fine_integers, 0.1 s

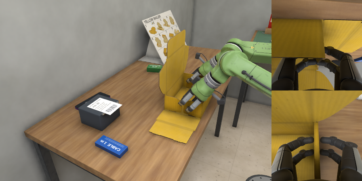R 567 -118 32, 66 -5 -75, -1 -100 5, 13, tips 19 -13 129, 18 16 128, -18 14 129, -18 -15 128. L 526 106 42, 59 0 -81, 1 100 0, 0, tips 18 9 130, 18 -6 130, -18 -6 128, -18 5 127. Base. Camera 322 804 512, 46 -75 -48, -87 -50 -5
56681,-11837,3243,28887,129,10922,1318,1874,-1325,12926,1842,1592,12810,-1842,1448,12867,-1842,-1503,12836,52608,10649,4219,99,25144,4,0,1849,891,13046,1842,-588,12980,-1842,-639,12846,-1842,541,12720,0,0,0

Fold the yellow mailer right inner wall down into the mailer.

56859,-11792,3292,28821,136,11071,1183,1874,-1327,12852,1842,1424,12810,-1842,1484,12867,-1842,-1509,12819,52565,10728,3009,56,25334,-3,49,1855,285,12735,1842,214,12502,-1842,260,12468,-1842,-157,12577,-3,-4,-2
